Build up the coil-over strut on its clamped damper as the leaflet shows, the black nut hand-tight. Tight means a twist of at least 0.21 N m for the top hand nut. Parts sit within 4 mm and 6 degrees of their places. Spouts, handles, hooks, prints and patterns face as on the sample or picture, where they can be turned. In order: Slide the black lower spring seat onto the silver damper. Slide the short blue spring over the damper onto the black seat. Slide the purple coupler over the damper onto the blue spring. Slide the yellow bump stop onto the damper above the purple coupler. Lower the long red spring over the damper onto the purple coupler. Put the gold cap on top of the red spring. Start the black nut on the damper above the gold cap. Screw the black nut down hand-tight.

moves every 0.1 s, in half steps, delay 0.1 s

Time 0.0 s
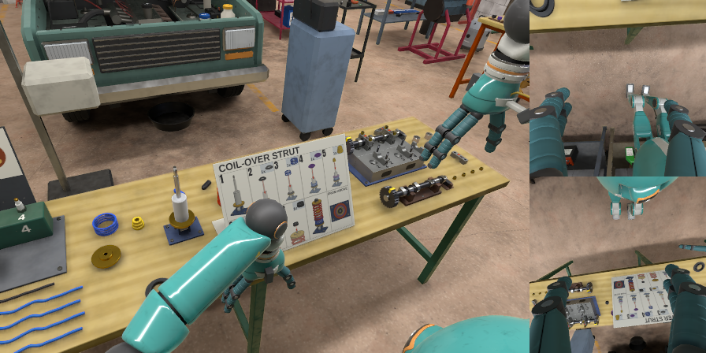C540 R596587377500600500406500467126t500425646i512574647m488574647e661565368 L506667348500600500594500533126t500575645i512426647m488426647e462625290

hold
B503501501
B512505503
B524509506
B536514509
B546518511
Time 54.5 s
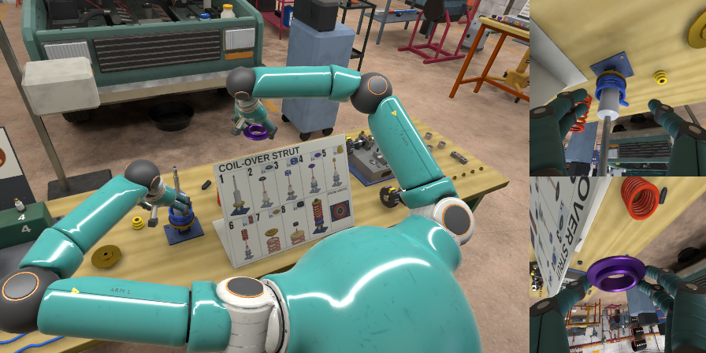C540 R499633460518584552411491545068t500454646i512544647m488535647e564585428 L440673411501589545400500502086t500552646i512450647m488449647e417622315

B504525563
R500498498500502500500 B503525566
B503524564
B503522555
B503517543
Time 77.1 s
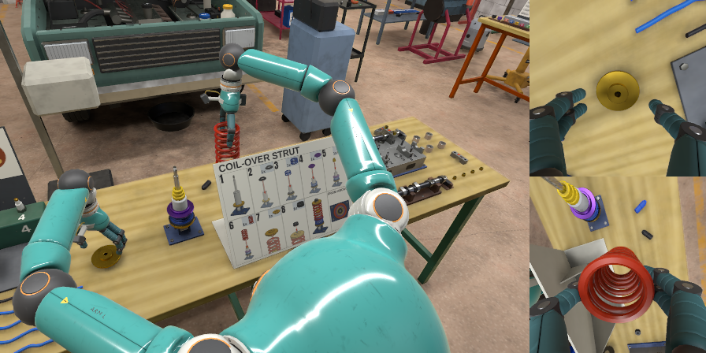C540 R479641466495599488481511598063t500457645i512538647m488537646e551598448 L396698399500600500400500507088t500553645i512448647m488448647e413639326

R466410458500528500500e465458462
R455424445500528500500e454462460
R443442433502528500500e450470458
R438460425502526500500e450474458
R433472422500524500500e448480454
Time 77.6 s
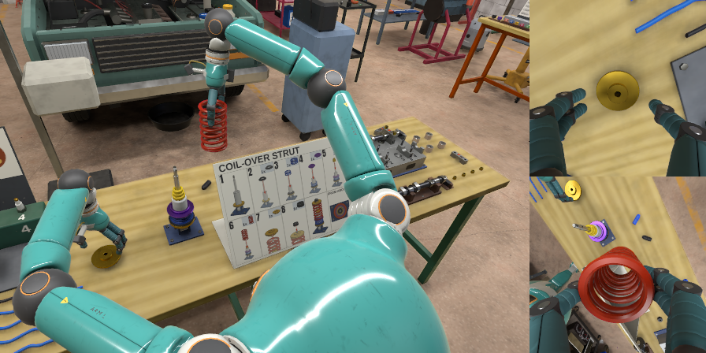C540 R469619454492599491507510599063t500457645i512538647m488537646e540588438 L396698399500600500400500507088t500553645i512448647m488448647e413639326

R433478422500522500500e445484451
R436484424502522500500e445488449
R440482427502520500500e449492448
R454486443500516500500e456496455
R469490462500510502500e472496467
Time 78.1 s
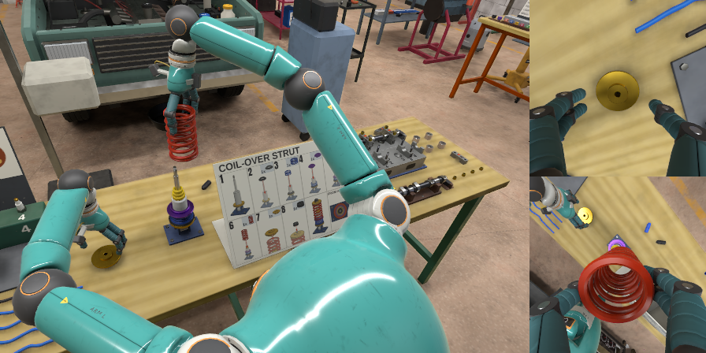C540 R451614434490599494528508596063t500457645i512538647m488537646e525584425 L396698399500600500400500507088t500553645i512448647m488448647e413638326

R484494482
R497494494500502500500
R502496500
hold
hold
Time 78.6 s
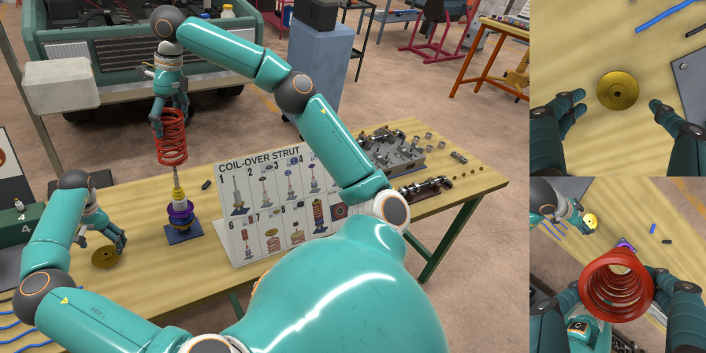C540 R447613428490599495533508594063t500457645i512538647m488537646e521584421 L396698399500600500400500507088t500553645i512448647m488448647e413639326

R501520504502500502500
R501546506504500501500
R501572506
R500584502e521520538 L500500500
R502594500e519522536
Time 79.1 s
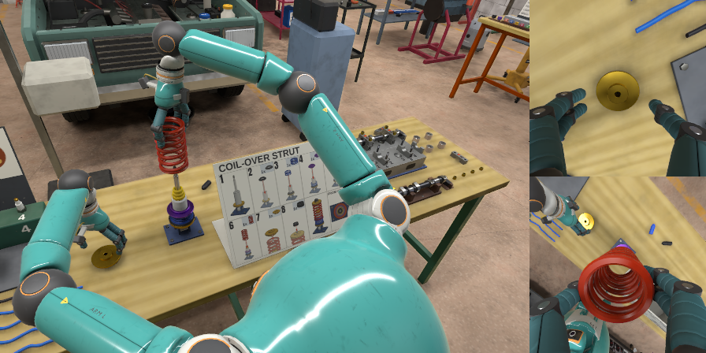C540 R447623429490599497533507594063t500457645i512538647m488537646e524586426 L396698399500600500400500507088t500553645i512448647m488448647e413639326

R502594500e517528534
R500594500e508532529
R500586500e505530524
R502566500e502520516
R502544500
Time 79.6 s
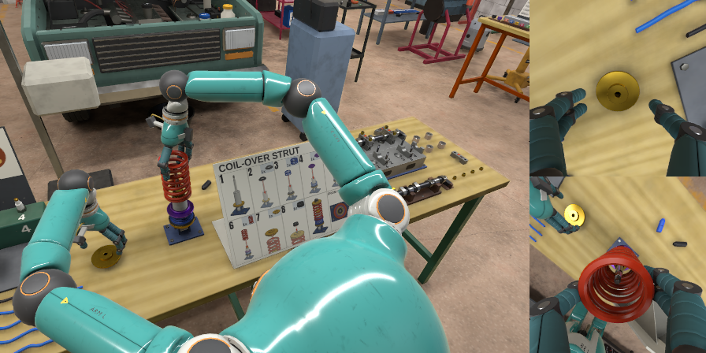C540 R447649430490599496533507594063t500457645i512538647m488537646e527594435 L396698399500600500400500507088t500553645i512448647m488448647e413639326

R500520498
hold
hold
hold
hold
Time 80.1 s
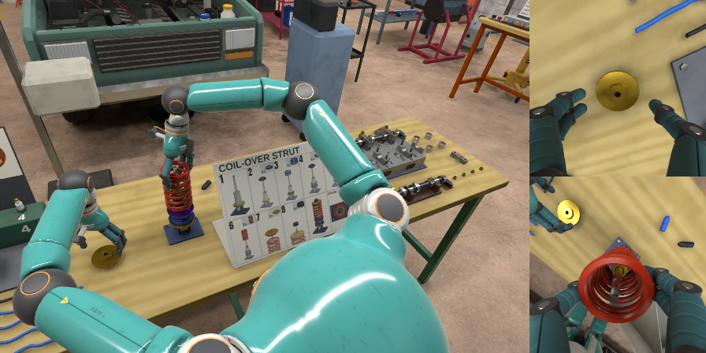C540 R447656430490599496533507594063t500457645i512538647m488537646e527596436 L396698399500600500400500507088t500553645i512448647m488448647e413639326

hold
R502494500
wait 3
R500510500
R500522500
R502526498502500498500
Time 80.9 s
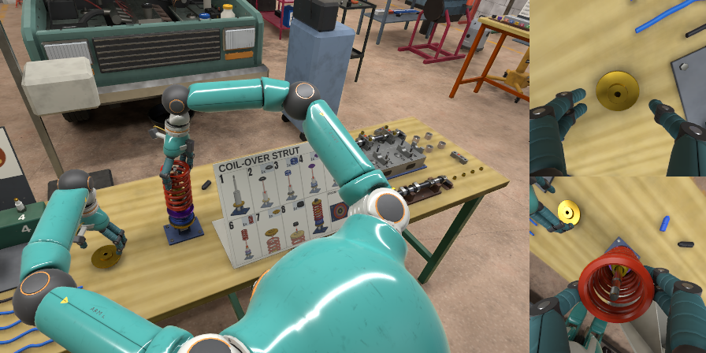C540 R447657430490599496533507594063t500457645i512538647m488537646e527597437 L396698399500600500400500507088t500553645i512448647m488448647e413639326

R502518498
R500510500500500500500
hold
hold
hold
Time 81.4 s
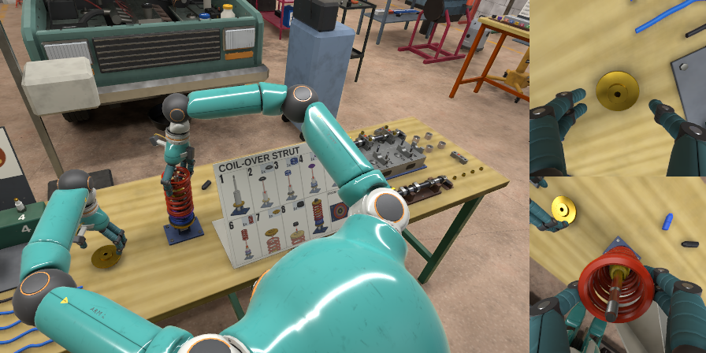C540 R447661429490599497533506594063t500457645i512537647m488537646e527598437 L396698399500600500400500507088t500553645i512448647m488448647e413638326

hold
R502500498t500518498i500482497m500484498
Rt500506500i500494500m500494500
R500500500t500499500i500501500m500501500
Rt500498500i500502500m500502500
Rt500497500i500503500m500503500
Rt500496500i500504500m500504500
Rt500488500i500514500m500514500
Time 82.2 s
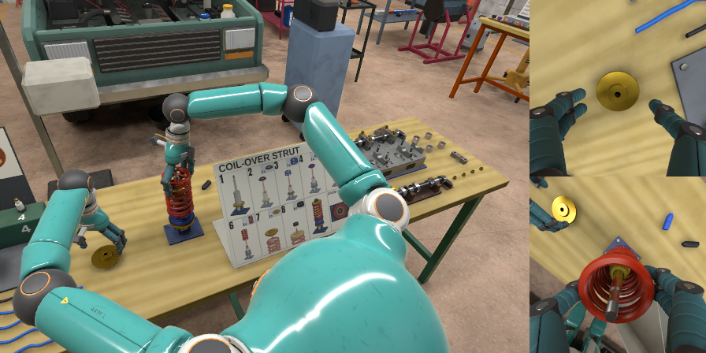C540 R447661429490599497533506594070t500453645i512541647m488540647e527598437 L396698399500600500400500507088t500553645i512448647m488448647e413639326

Rt500489500i500514499m500514499
Rt500494500i500510499m500511499
Rt500499500
Rm500502500
hold
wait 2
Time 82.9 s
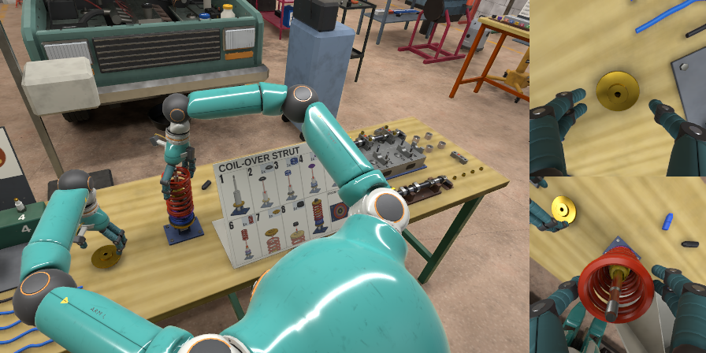C540 R447661429490599497533506594094t500444645i512555646m488555646e527598437 L396698399500600500400500507088t500553645i512448647m488448647e413639326

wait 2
R502476502
R506450503
R510422503
R510406503500496500500e508464483
R508396503500486498500e501462474
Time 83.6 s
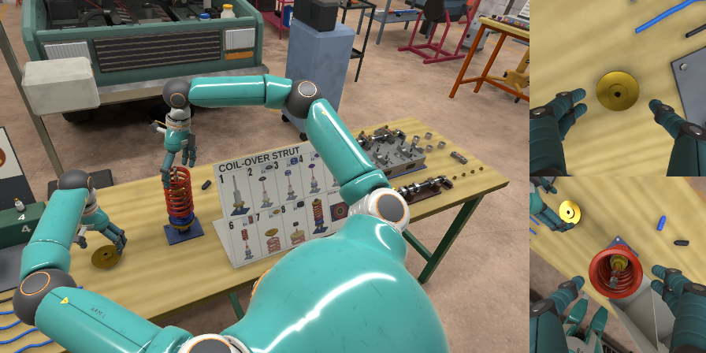C540 R448649430490599497533506594094t500444645i512555646m488555646e528595436 L396698399500600500400500507088t500553645i512448647m488448647e413639326

R509398505500476498500e495470474
R528416514502470498500e513476490
R552444529502466498500e538482511
R574474543502466498500
R589496549500470500500
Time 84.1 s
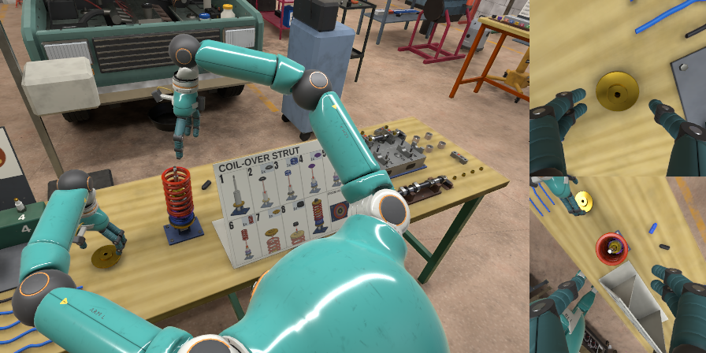C540 R459627436493600496505505600094t500444645i512555646m488555646e536587435 L396698399500600500400500507088t500553645i512448647m488448647e413638326

R594510552500470498500
R594508552502470498500e586510537
R593508550502470498500e585510529
R595508550502470498500e584514525
R594510552502470498500e580520522
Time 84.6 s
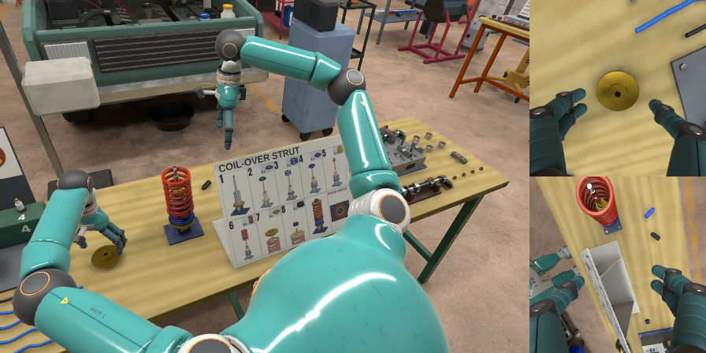C540 R483629448495600495479504598094t500444645i512555646m488555646e555589444 L396698399500600500400500507088t500553645i512448647m488448647e413638326

R591506551502470498500e577520516
R593508550502470498500e576518510
R593508550502470498500
R594508552502470498500
R594508552502470500500
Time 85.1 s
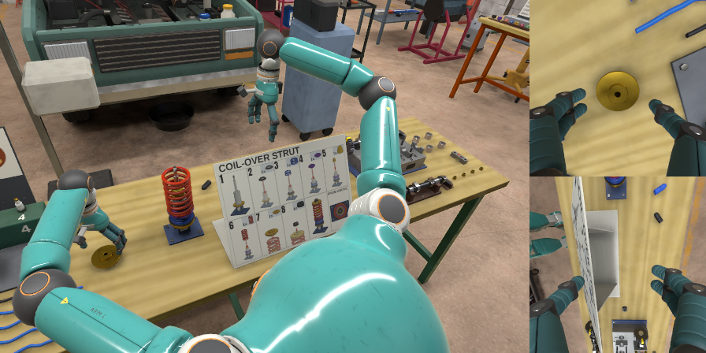C540 R508631462498600495453503588094t500444645i512555646m488555646e577595448 L396698399500600500400500507088t500553645i512448647m488448647e413639326

R593506550502470500500
R593508550502470498500
R593508550502470498500
R593508550502470500500
R593506550502470500500
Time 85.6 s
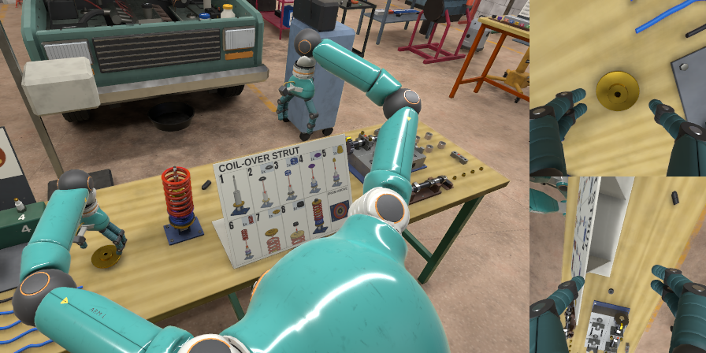C540 R534634476499600496430502571094t500444645i512555646m488555646e595602447 L396698399500600500400500507088t500553645i512448647m488448647e413639326

R593508550502470500500
R593508550502470500500
R592508553502470500500
R592508553502468500500
R593510550504468499500
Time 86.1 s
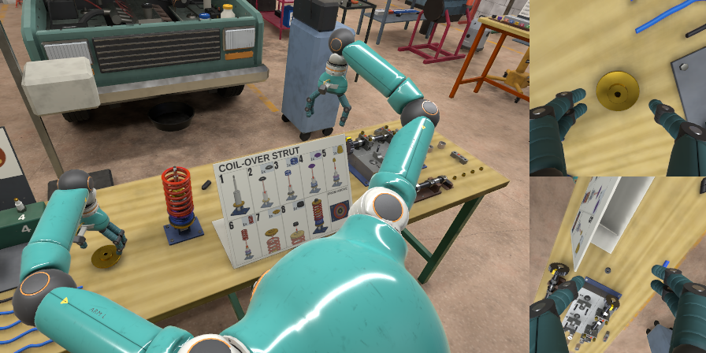C540 R560636490500600497413501549094t500444645i512555646m488555646e607606443 L396698399500600500400500507088t500553645i512448647m488448647e413639326

R591518549504468499500
R582532544504466499500
R563554534502464500500
R544570525502466500500
R524570513502474500500
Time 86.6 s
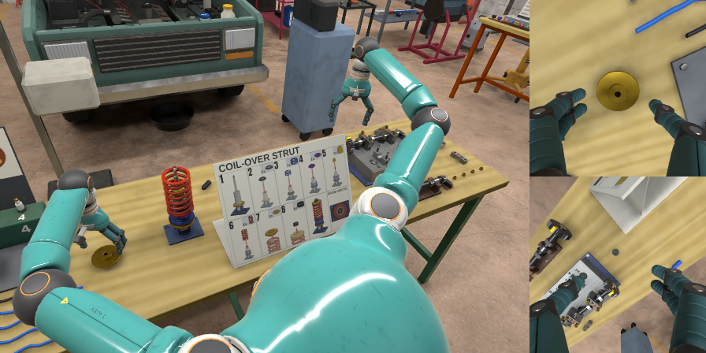C540 R581645501500600499402500520094t500444645i512555646m488555646e614610440 L396698399500600500400500507088t500553645i512448647m488448647e413639326

R509556505502482500500
R500532500502490500500
hold
hold
hold
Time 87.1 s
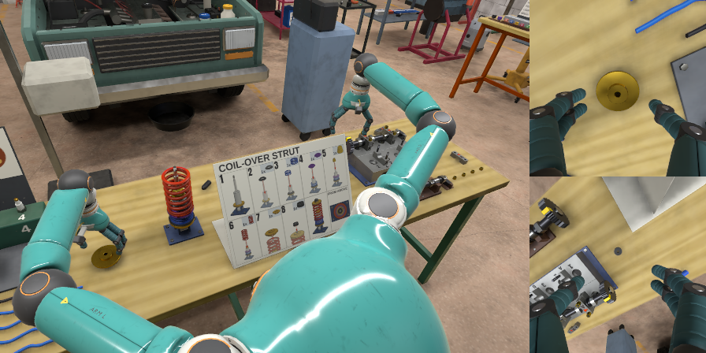C540 R583655502500600500400500508094t500444645i512555646m488555646e618611438 L396698399500600500400500507088t500553645i512448647m488448647e413639326

L500516502
L498534502500502500500
L498542500
L498540500
L500534500
